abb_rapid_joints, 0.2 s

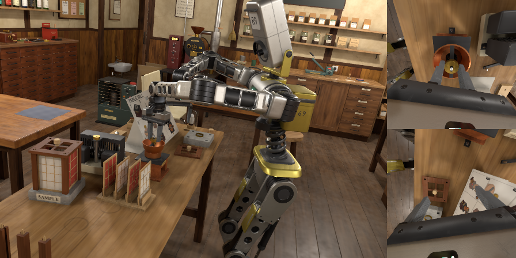R joints 105 42 -110 108 -82 77 141, 421 -161 192, 0 0 -100, 97 22 1, 110. L joints 97 13 -107 75 -79 77 -59, 504 39 167, 0 0 -100, 88 -47 0, 32. Torso joints 449. Base. Camera 422 1307 663, -6 -94 -33, -99 2 11
T_ROB_R: MoveAbsJ [105.5,41.6,-109.7,108.4,-81.9,77.5,141.0], vmax, fine, tool0;
T_ROB_R: g_MoveTo 110.0;
T_ROB_L: MoveAbsJ [97.5,13.1,-107.0,74.6,-78.7,77.2,-58.8], vmax, fine, tool0;
T_ROB_L: g_MoveTo 32.3;
Set_torso [448.6];
Set_base [0.0,0.0,0.0];

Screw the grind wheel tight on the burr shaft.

T_ROB_R: MoveAbsJ [105.4,41.5,-109.7,108.2,-81.9,77.5,140.9], vmax, fine, tool0;
T_ROB_L: MoveAbsJ [96.3,13.4,-106.0,74.6,-80.0,77.6,-89.2], vmax, fine, tool0;
T_ROB_L: g_MoveTo 0.0;
